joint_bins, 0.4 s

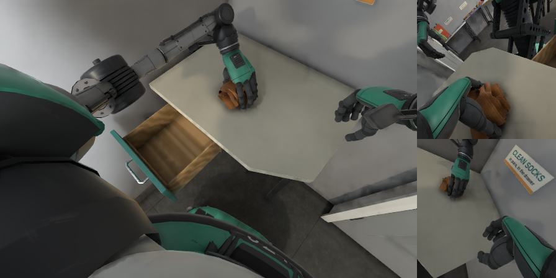R joints 95 60 -97 128 -125 55 -131, 451 -100 899, 1 1 -100, 86 51 1, 33, tips 15 23 124, 21 71 125, 4 71 125, -13 72 122, -28 73 110. L joints 58 33 -45 65 89 -98 -98, 515 200 793, 0 -1 -100, 48 88 -1, 95, tips 15 6 125, 21 -100 126, 4 -107 124, -12 -103 121, -28 -101 104. Torso joints 230. Base. Camera 120 36 1262, 39 29 -87, 50 -87 -7

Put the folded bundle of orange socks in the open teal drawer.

128 128 128 128 128 128 128 88 128 128 128 128 128 128 128 128 128 128 128 128 128 128 128 128 128 128 127 128 128 128 71 129 108 126 128 141 128 128 138 128 128 135 128 128 133 130 128 128 128 128
